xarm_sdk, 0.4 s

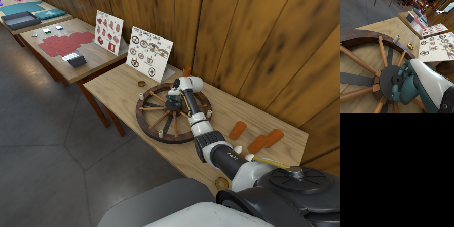R 606 -246 869, 0 0 -100, 85 53 0, 17, tips 17 24 107, 17 68 108, 6 45 62, -10 43 56, -22 42 50. Base. Camera 69 -29 1503, 58 -21 -78, -34 -94 0
arm.set_servo_cartesian([605.8, -246.0, 868.6, -180.0, 0.0, 122.3])
arm.set_gripper_position(152)
arm.move_thumb(17.4, 24.2, 107.0)
arm.move_index(17.0, 67.8, 108.3)
arm.move_middle(6.1, 45.0, 62.4)
arm.move_ring(-10.0, 43.2, 55.6)
arm.move_little(-21.9, 41.8, 50.5)
base.move(0.0, 0.0, 0.0)

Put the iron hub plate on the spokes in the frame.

arm.set_servo_cartesian([605.0, -246.7, 860.8, -180.7, -0.8, 122.3])
arm.set_gripper_position(16)
arm.move_thumb(18.1, 36.9, 102.2)
arm.move_index(19.4, 54.9, 102.4)
arm.move_middle(6.1, 44.6, 62.7)
arm.move_ring(-10.2, 42.5, 55.8)
arm.move_little(-21.5, 41.8, 50.4)
base.move(0.0, -0.1, 0.0)
